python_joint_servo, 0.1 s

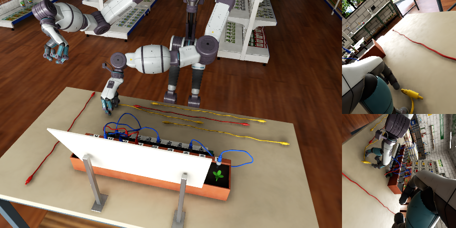R joints 29 49 12 94 78 -77 -90, 690 -563 254, 62 -17 -77, 26 96 0, 11, tips 24 36 133, 26 81 135, 9 54 93. L joints 70 -4 -86 71 22 -77 71, 688 -291 19, 2 9 -100, -99 14 -1, 29, tips 23 -24 151, 23 -92 153, 9 -53 89. Torso joints 553. Base. Camera 1590 177 861, -74 -13 -66, -20 98 4
right.servo_j([0.502, 0.848, 0.210, 1.633, 1.367, -1.346, -1.562])
right.gripper.move(0.011)
right.move_thumb(0.024, 0.036, 0.133)
right.move_index(0.026, 0.081, 0.135)
right.move_middle(0.009, 0.054, 0.093)
left.servo_j([1.227, -0.071, -1.497, 1.241, 0.385, -1.345, 1.245])
left.gripper.move(0.029)
left.move_thumb(0.023, -0.024, 0.151)
left.move_index(0.023, -0.092, 0.153)
left.move_middle(0.009, -0.053, 0.089)
torso.move(0.553)
base.move(0.000, 0.000, 0.000)

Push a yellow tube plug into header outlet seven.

right.servo_j([0.507, 0.848, 0.208, 1.630, 1.368, -1.346, -1.563])
right.move_thumb(0.024, 0.035, 0.134)
right.move_index(0.026, 0.080, 0.135)
left.servo_j([1.225, -0.073, -1.500, 1.231, 0.386, -1.341, 1.243])
left.gripper.move(0.060)
left.move_thumb(0.019, -0.004, 0.153)
left.move_index(0.020, -0.120, 0.154)
left.move_middle(0.009, -0.054, 0.092)
torso.move(0.552)
